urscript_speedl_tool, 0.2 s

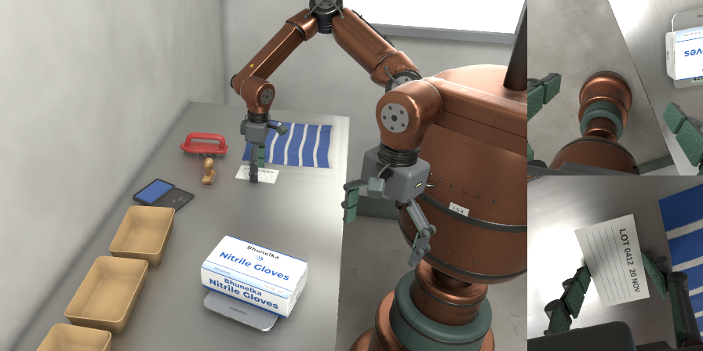R -2 823 1253, 0 100 0, 22 0 98, 79. L 227 583 657, 0 100 0, -64 0 77, 138. Camera 1742, 1 56 83, 100 -2 0

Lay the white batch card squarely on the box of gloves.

speedl(in_tool([0.000, 0.000, 0.000, 0.00, 0.00, 0.00]), a=5) # right
rq_move(120) # right
speedl(in_tool([0.000, 0.000, 0.000, 0.00, 0.00, 0.00]), a=5) # left
rq_move(0) # left
